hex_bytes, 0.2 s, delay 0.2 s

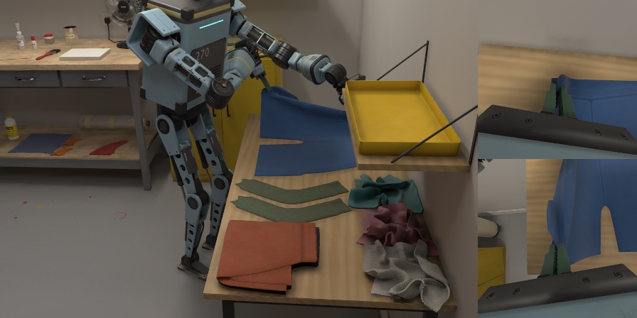R 105 734 2174, 46 89 1, 5 -1 -100, 3. L 500 829 2064, 55 82 -16, -28 0 -96, 7. Base. Camera 1717, -2 45 89, 100 4 0

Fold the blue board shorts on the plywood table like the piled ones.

8198317CC7E6829859FFB80880B7F680380A7F8F06800800800
